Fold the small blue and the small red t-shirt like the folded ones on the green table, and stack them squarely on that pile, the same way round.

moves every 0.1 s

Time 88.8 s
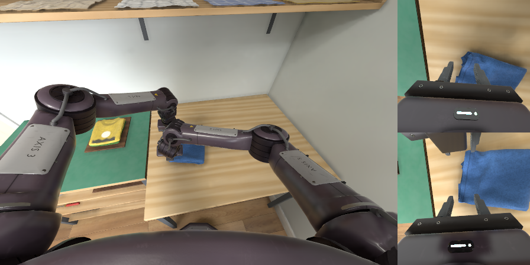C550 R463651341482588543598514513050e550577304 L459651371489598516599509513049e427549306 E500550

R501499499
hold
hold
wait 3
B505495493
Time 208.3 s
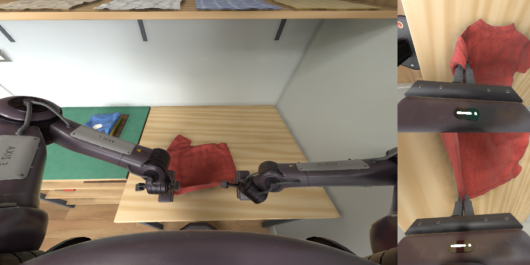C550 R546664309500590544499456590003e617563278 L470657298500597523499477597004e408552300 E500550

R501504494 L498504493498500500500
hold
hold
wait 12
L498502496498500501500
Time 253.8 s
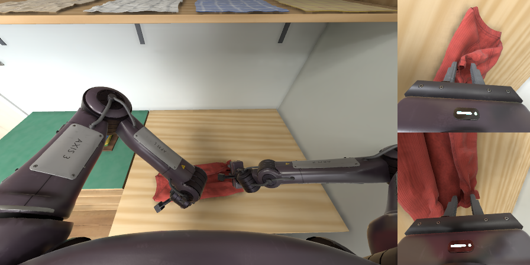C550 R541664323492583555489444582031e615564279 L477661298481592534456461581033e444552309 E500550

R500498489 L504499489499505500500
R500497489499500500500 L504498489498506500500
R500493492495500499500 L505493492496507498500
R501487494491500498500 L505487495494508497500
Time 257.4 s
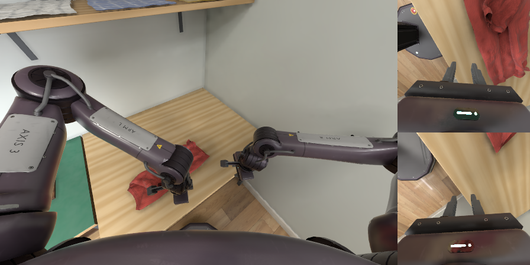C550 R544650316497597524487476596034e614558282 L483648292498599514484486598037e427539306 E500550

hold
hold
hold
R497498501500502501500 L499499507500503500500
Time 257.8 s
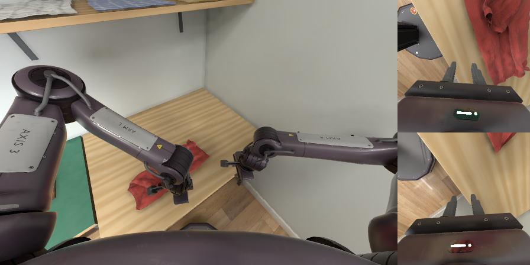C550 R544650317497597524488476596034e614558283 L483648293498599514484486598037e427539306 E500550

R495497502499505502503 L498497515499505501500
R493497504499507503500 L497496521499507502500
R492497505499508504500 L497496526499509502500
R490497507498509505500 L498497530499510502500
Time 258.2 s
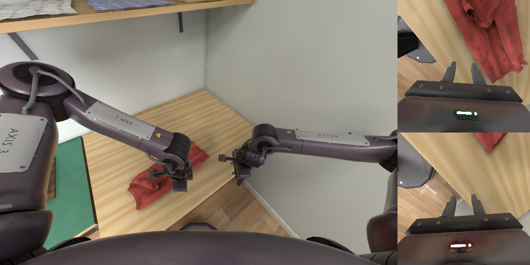C550 R541649319494597523500477597037e613558284 L482646303497599513496487599037e424537305 E500550

R488497508498510506500 L498497532498511502500e498493498
R487497509498511506500 L498497534498513502500e503493499
R486497510498512506500 L499498537498514503503e504494500
R484498512498513506503 L500498539498514503500e510498502
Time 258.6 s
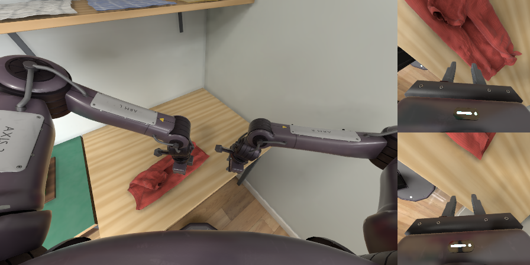C550 R535648323489597521519482596037e610559286 L482645319495599509517491598037e425534304 E500550

R482498514498513507500 L500498540498514503500e514499503
R481498516498513507500 L501499540498515503500e515497503
R480499516498514507500 L502500540499516503500e520500504
R479499516498514506500 L503501540499516502500e522502504
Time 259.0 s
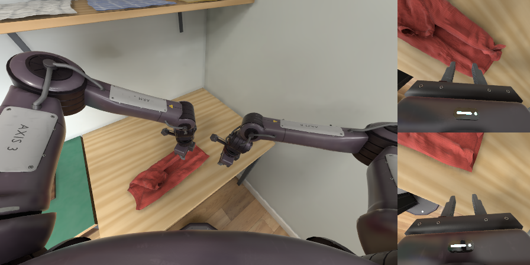C550 R527648331483596520541488591040e606561290 L483646338493599508539496592040e431533305 E500550

R480501516498514506500 L503503538500515502500e523508505
R479504518498514505500 L503506537500515502500e519515505
R479506519498513504500 L504509535500514502500e519525506
R479509518499512503500 L504512532501513502500e520527505
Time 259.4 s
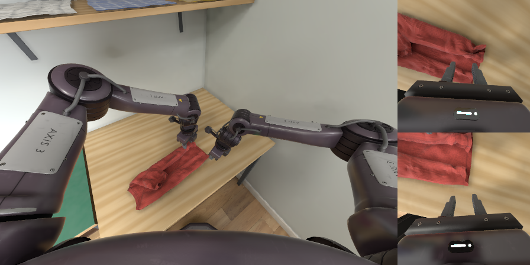C550 R518650339480596521559495580040e598564295 L485649354492599508558498581040e440539307 E500550

R480510517499512503500 L504513528501512502500e521524503
R481510515499510503500 L504512524500511501500e521524502
R483509514499509503500 L504511522500510501500e522525500
R485507512500508502500 L504510518501508501500e521523500
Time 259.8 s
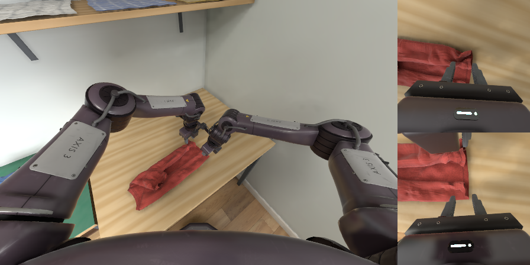C550 R510655346480595522571499570040e589568299 L487655365491599509571500570040e449549308 E500550

R488507508500506502500 L503508513501506501500e518520498
R493503505 L501503507e512513499
R498500501500501500500 L500500501500501500500
L499499498
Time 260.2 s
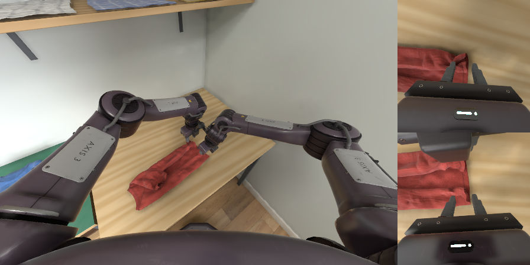C550 R507657348479595523574500567040e586570300 L487656368491599510574500567040e453554308 E500550

hold
hold
hold
R500502499 L499501498
R499504498499500499500 L499504496
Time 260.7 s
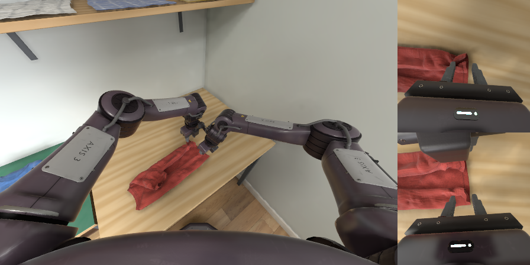C550 R507657348479595523574500567040e586570300 L487657368491599510574500567040e453554308 E500550

R498506497498500498500 L498506495499500499500
R498508497498500498500 L498507495
R499510497498500498500 L498509495499500499500
R499511497497500498500 L498511495499500499500
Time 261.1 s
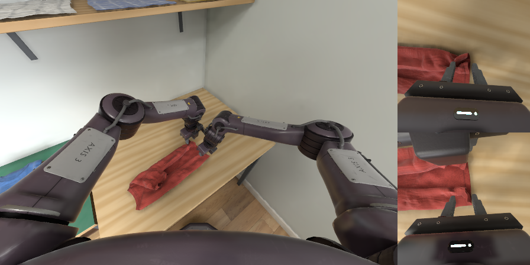C550 R507660348482596520574500567040e583571301 L487660367492599509574500567040e452556308 E500550

R500511498498500498500 L498512497499500499500
R500511499 L499511498
R500511499 L500511498
R500511499 L500511498
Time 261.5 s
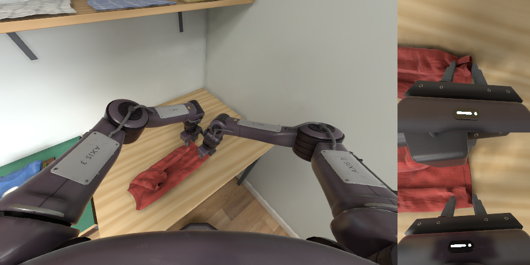C550 R507666347484597518574500567040e580573301 L487666367493599508574500567040e454560307 E500550

R500510499 L499510498
R500508499 L499508498e506515497
R499506499 L499506498
R499505499 L499505498
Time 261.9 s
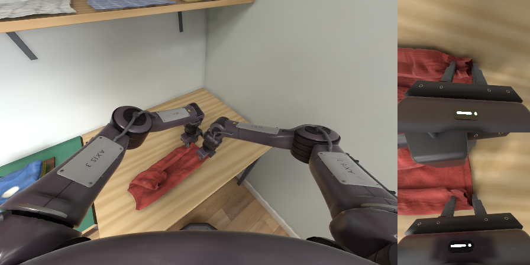C550 R507670347484597518574500567040e579575301 L487670367493599508574500567040e455564306 E500550

L499503498
hold
hold
hold
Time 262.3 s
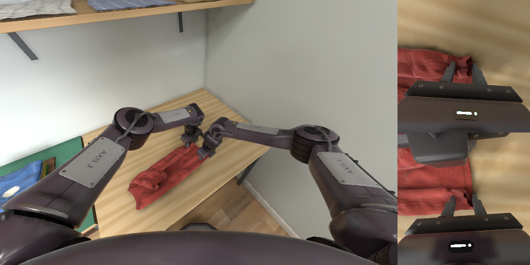C550 R507670348483597518574500567040e579575302 L487670367493599508574500567040e455565307 E500550

R500504498497500503500 L496506497497500503500
R499504498495500505494 L497505498495500505494
R500504498496500504500 L500503497
hold
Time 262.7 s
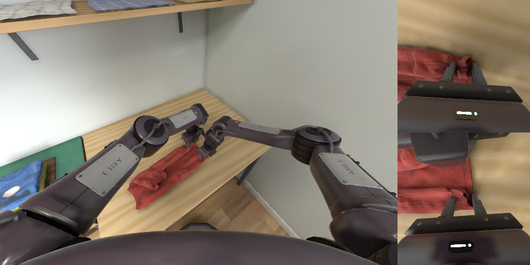C550 R506670349478597514574507567035e579576302 L486670368488599504574506567039e465569304 E500550

R499505498
hold
hold
R499504497499500500495 L497503496499500501495
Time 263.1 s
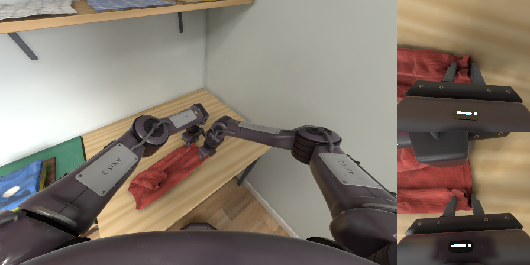C550 R507670348479597514574506567030e580576301 L487670368489599504574506567030e465569304 E500550

R498504496 L496503495
R497504496499500500494 L496503494500500501494
R497504496e496499501 L495503494
R497504496499500500495 L495503494499500500495
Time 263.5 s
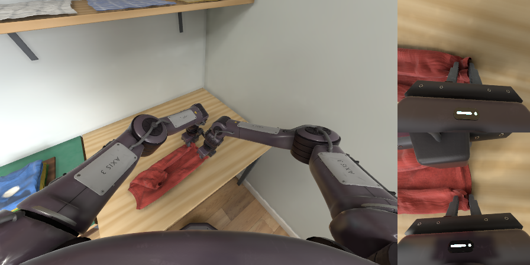C550 R506670348479597514574506567020e579576302 L486671367488599504574507567020e464569304 E500550

R497504495 L495503494
R498504495499500500494 L495503494500500500495
R498504495 L495503494
R497504495500500500492 L495503494500500500492
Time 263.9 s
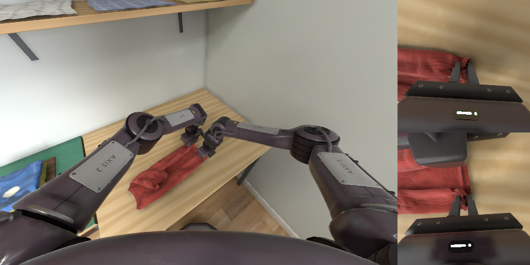C550 R505670347479597514574506567009e579576302 L485671366488599504574506567010e461568305 E500550

R496504495500499500492 L495503494499500501492
R497504495 L494503494
R497504494499500500500 L494503493
R496504494 L494503494500500500500
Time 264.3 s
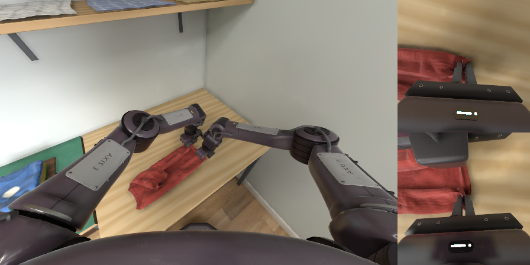C550 R504670346479597514574506567006e579576301 L484671365488599503574507567008e459567306 E500550

hold
hold
R499504496
hold
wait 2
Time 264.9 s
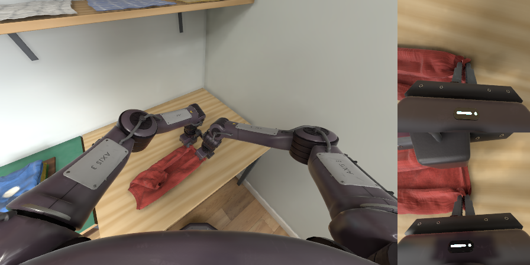C550 R504670346479597514574506567006e579576302 L484671365488599503574507567008e458566306 E500550

R499498496500500500500 L496497496501500500500
R498492495501500500500 L495491495
R496485496503500499495 L495484496502500499500
R496481496504500499500 L496480495503500498500
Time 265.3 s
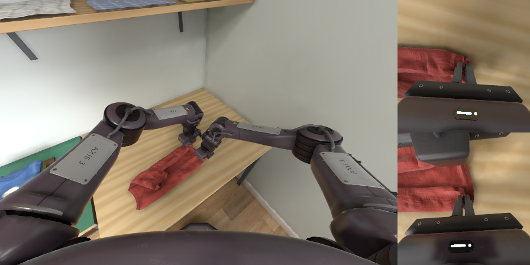C550 R503666344479596517574504567005e580575301 L483666363489599506574504567007e451562307 E500550

R495479494504500499500 L495479494504500498500
R493479493504500499500 L494479493504500499500
R491479492504500500500 L492478492503500499500
R490479490504500501500e500491503 L491478490503500498500
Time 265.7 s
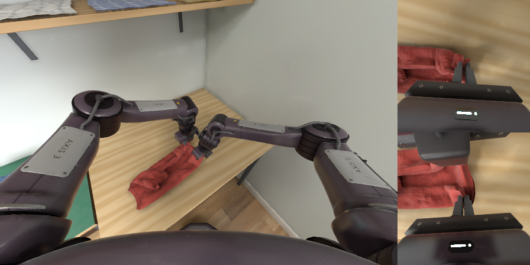C550 R500657341480595523574500567004e582572301 L480657361491599512574499567007e439554308 E500550

R487479488504500501500 L488479488503499499500
R485479485504500501500 L485480486503499499500
R484481484504500501500 L484481484503500499500
R483484484504500502500 L483484483503500499500
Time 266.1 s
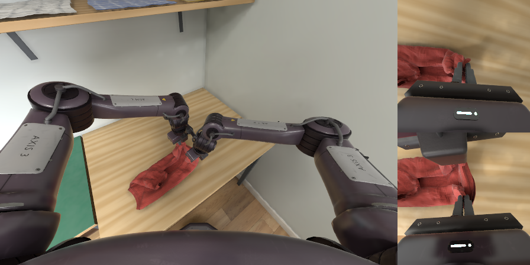C550 R493648335478593529574497567004e581569303 L474648355493598517574494567007e426547306 E500550

R482487483503500502500 L483487484502500498500
R483490484503500501500 L483489485502500498500
R484492484503500501500 L484491485
R484492484502500501500 L484493484501500499500
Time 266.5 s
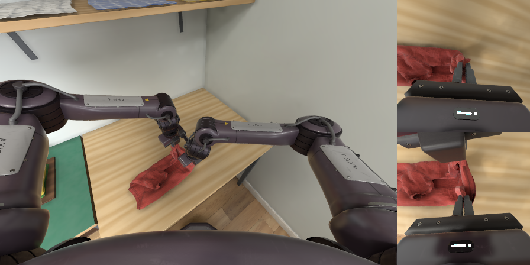C550 R487644329476592532574496567004e577569304 L468644349495598519574491567007e414544302 E500550

R485494485502500501500 L485494485501500499500
R486495486502500501500 L486495486501500499500e484495491
R488497488502500501500 L488497488501500499500
R491498490 L491498490
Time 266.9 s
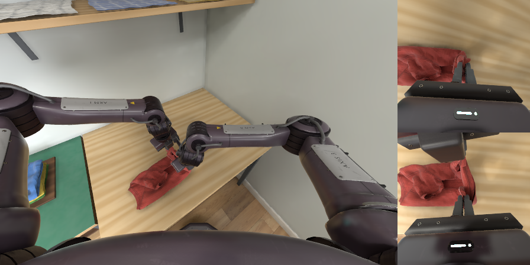C550 R480642323475590535574495567004e571570305 L461642343497598521573488567007e405542297 E500550

R495499494501500501500 L495499494
hold
hold
R502499499
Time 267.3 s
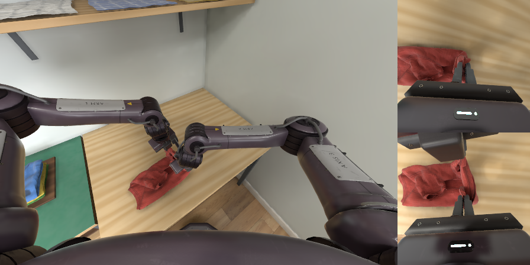C550 R479642322474590536574495567004e570570305 L460642342497598521573488567007e404542296 E500550

hold
hold
R501499499
R502499499 L502499498
hold
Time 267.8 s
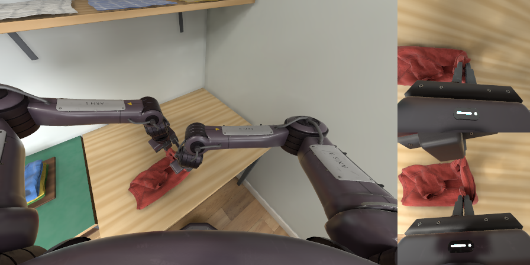C550 R479642322474590536574495567004e571570305 L460642342497598521573488567007e404542296 E500550

hold
hold
hold
R497499494 L496499496501500499500
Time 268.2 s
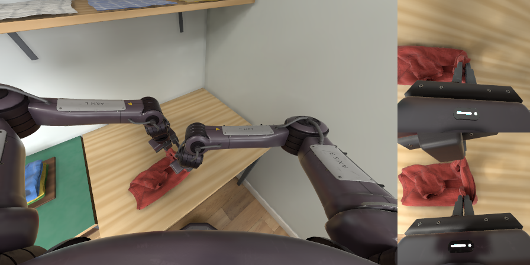C550 R479642322474590536574495567004e571570305 L460642342497598521573488567007e404542296 E500550

R493498490501500500500 L492498492
R490497488502499500500 L489497489501500499500
R489498487502500501500 L488497488501500499500
R488498485e486500502 L488498487501500499500
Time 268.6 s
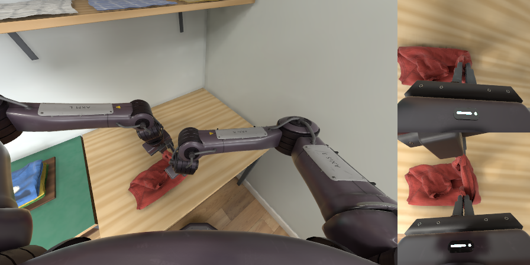C550 R475641317473589538574494567004e566571306 L455641337499597522573486567007e398542292 E500550

R487498484501500501500e484499502 L487498486501500499500
R486499484502499501500 L486499485501500499500
R485499483503499501500 L485499484501500498500
R484500481502500501500 L483500484502500498500
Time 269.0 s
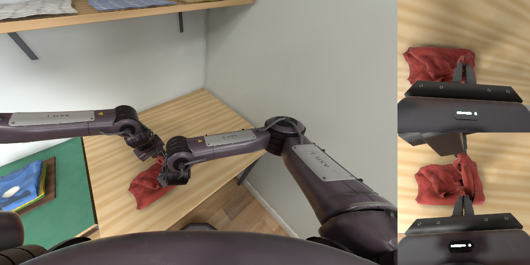C550 R468641310472587540573493567004e558572306 L448641331501597524573482566007e389543284 E500550

R483502480502500501500 L482502483502500498500
R483504480502500502500 L483504483502500498500
R483506480502500502500 L483506483502500498500
R483508480502500502500 L483508482503500498500
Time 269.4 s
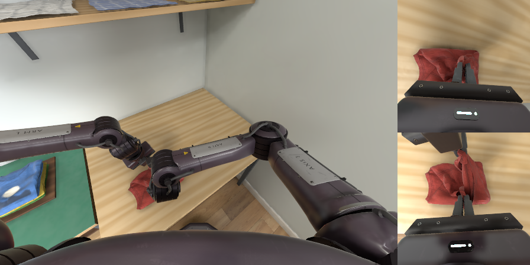C550 R460643302470585542574493567004e549575305 L440644324504596527572478566007e380546272 E500550

R483509480 L483508482503500497500
R483509481501500501500 L483509483502500497500
R484511481501500501500e479505493 L483510484502500498500
R484513482501500501500e480507492 L484512485503500498500
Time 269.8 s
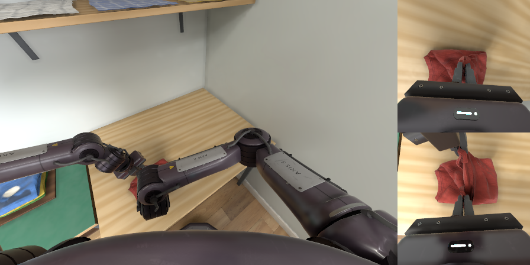C550 R452649294468584544574493567004e539578302 L433648317508595531571473565007e373550257 E500550

R485513484e485514490 L484512486503500497500
R487513485e491520488 L485513486502500497500
R488514486501500501500e494521487 L487512488502500498500
R489514488e495519488 L489513489502500499500
